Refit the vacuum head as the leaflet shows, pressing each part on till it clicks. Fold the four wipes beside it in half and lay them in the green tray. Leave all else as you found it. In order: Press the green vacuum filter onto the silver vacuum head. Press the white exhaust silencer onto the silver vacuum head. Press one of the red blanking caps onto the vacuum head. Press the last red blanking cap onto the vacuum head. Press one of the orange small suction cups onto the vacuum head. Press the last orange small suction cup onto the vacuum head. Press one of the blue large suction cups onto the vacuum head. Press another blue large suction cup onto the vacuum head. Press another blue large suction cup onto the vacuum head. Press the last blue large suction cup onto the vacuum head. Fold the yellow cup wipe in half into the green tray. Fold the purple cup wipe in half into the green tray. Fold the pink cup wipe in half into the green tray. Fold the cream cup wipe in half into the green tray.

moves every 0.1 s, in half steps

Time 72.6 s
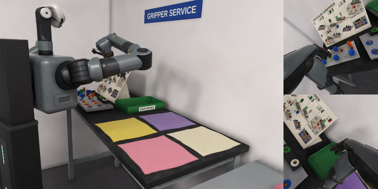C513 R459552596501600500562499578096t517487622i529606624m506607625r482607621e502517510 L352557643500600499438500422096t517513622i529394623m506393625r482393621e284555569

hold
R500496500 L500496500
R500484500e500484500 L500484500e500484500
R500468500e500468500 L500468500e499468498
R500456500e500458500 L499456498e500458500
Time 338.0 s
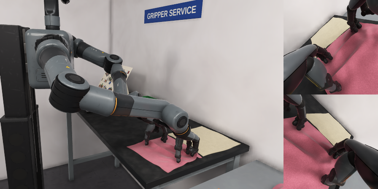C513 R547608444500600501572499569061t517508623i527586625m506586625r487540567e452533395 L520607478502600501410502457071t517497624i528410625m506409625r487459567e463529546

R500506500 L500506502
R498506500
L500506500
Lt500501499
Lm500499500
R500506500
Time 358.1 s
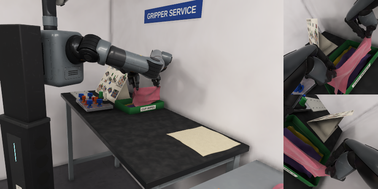C513 R530569616517598512441500580000t515530623i523543622m506544622r486543556e514527508 L496569590517598512528507404000t518465623i524451624m506454624r486457556e411511592

hold
hold
hold
hold
hold
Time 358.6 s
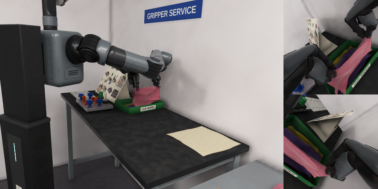C513 R530569616517598512441500580000t515530623i523543622m506544622r486543556e514527508 L496569590517598512528507404000t518465623i524451624m506454624r486457556e411511592

hold
hold
hold
hold
hold
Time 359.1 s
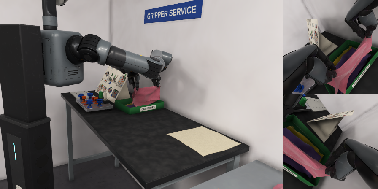C513 R530569616517598512441500580000t515530623i523543622m506544622r486543556e514527508 L496569590517598512528507404000t518465623i524451624m506454624r486457556e411511592

hold
hold
hold
hold
hold
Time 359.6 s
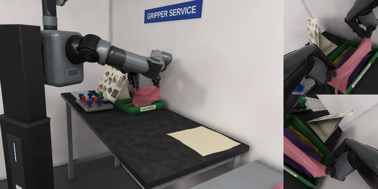C513 R530569616517598512441500580000t515530623i523543622m506544622r486543556e514527508 L496569590517598512528507404000t518465623i524451624m506454624r486457556e411511592

hold
hold
hold
hold
hold
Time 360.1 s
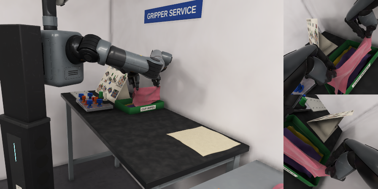C513 R530569616517598512441500580000t515530623i523543622m506544622r486543556e514527508 L496569590517598512528507404000t518465623i524451624m506454624r486457556e411511592

hold
hold
hold
hold
hold
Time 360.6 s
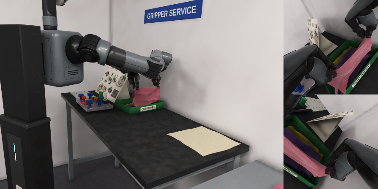C513 R530569616517598512441500580000t515530623i523543622m506544622r486543556e514527508 L496569590517598512528507404000t518465623i524451624m506454624r486457556e411511592

hold
hold
hold
hold
hold
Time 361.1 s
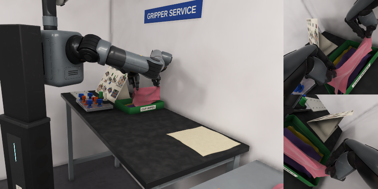C513 R530569616517598512441500580000t515530623i523543622m506544622r486543556e514527508 L496569590517598512528507404000t518465623i524451624m506454624r486457556e411511592

hold
hold
hold
hold
hold
